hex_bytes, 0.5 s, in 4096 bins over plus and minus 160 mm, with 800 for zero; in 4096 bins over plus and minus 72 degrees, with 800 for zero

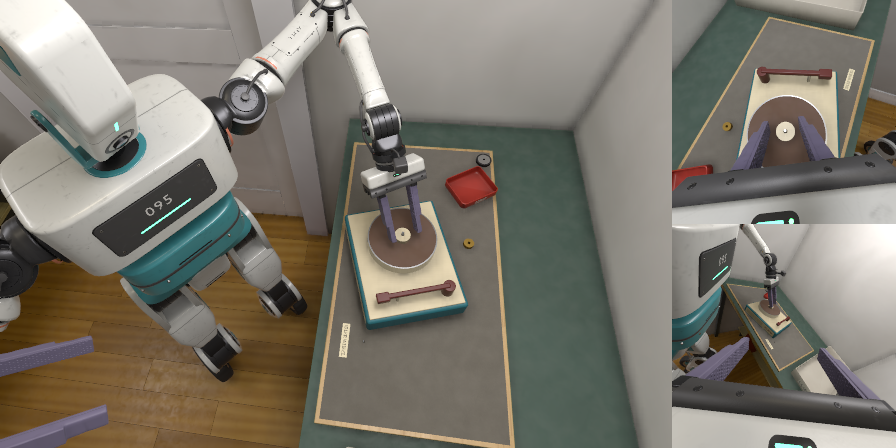R -360 554 97, 79 46 40, 58 -38 -72, 128. L 110 824 458, 20 85 -49, -92 0 -38, 53. Base. Camera 963, -5 86 50, 100 6 0

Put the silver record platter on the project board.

8008008008008008000007A1802895800800800960800800800
